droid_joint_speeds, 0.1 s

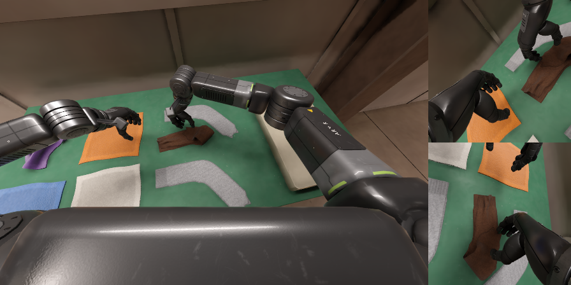R joints 74 -2 -84 72 71 -75 0, 431 122 897, -10 -35 -93, 28 89 -36, 46, tips 14 17 124, 21 77 125, 4 77 125, -13 78 122, -28 80 109. L joints 45 84 -58 134 48 -58 54, 371 310 950, 0 0 -100, -100 10 0, 55, tips 15 -12 124, 21 -82 125, 4 -82 125, -13 -82 122, -28 -85 110. Torso joints 333. Base. Head 0 60. Camera 65 3 1407, 48 0 -88, 0 -100 0

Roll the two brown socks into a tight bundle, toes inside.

[-0.10, 0.36, 0.13, 0.50, -0.13, 0.30, 0.13, 0.52, 0.000, 0.000, 0.000, 0.000, 0.000, 0.000, 0.000, 0.000, 0.000, 0.000, 0.000, 0.000, 0.000, 0.000, 0.000, 0.00, 0.00, 0.00, 0.00, 0.00, 0.00, 0.00, 0.42, 0.000, 0.000, 0.000, 0.000, 0.000, 0.000, 0.000, 0.000, 0.000, 0.000, 0.000, 0.000, 0.000, 0.000, 0.000, 0.000, 0.000, 0.000, 0.00, 0.00, 0.00]
